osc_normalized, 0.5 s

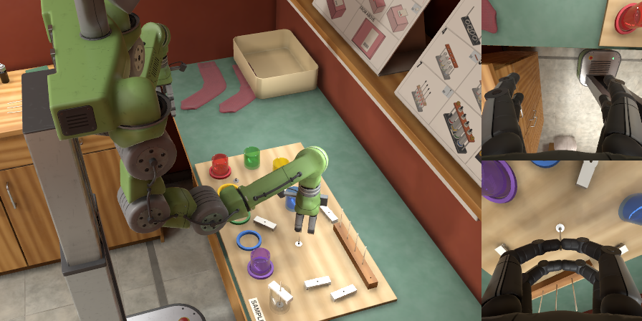R 507 -135 88, 1 1 -100, 50 87 1, 0, tips 18 -8 129, 18 6 130, -18 6 130, -18 -6 130. L 215 456 205, 0 0 -100, 0 -100 0, 126, tips 18 74 147, 18 -74 147, -18 -74 147, -18 74 147. Base. Camera 15 -1151 1301, 21 73 -65, 96 -29 -2

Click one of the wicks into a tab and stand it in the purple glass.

[-0.016, -0.006, 0.151, 0.000, 0.000, 0.000, 1.00, 0.000, 0.000, 0.000, 0.000, 0.000, 0.000, 0.000, 0.000, 0.000, 0.000, 0.000, 0.000, 0.000, 0.000, 0.000, 0.000, 0.000, 0.000, -1.00, 0.000, 0.000, 0.000, 0.000, 0.000, 0.000, 0.000, 0.000, 0.000, 0.000, 0.000, 0.000, 0.000, 0.000, 0.000]
